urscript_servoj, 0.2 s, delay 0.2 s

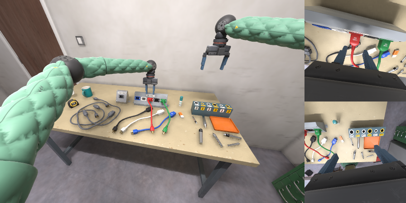R joints 123 51 -107 92 -70 98 -141, 801 -364 372, 0 0 -100, 0 -100 0, 110. L joints 103 18 -108 71 -66 90 -143, 901 27 142, -22 3 -98, -20 -98 1, 48. Torso joints 563. Camera 155 -2 542, 84 1 -55, 1 -100 0
servoj([2.1452, 0.8981, -1.8646, 1.6062, -1.2229, 1.7172, -2.4600]) # right
rq_move(0) # right
servoj([1.7971, 0.3164, -1.8810, 1.2359, -1.1492, 1.5779, -2.4938]) # left
rq_move(144) # left
set_torso([0.563])

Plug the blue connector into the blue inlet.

servoj([2.1452, 0.8972, -1.8646, 1.6038, -1.2226, 1.7181, -2.4613]) # right
servoj([1.8442, 0.4148, -1.8751, 1.5219, -1.2793, 1.3549, -2.4926]) # left
set_torso([0.562])
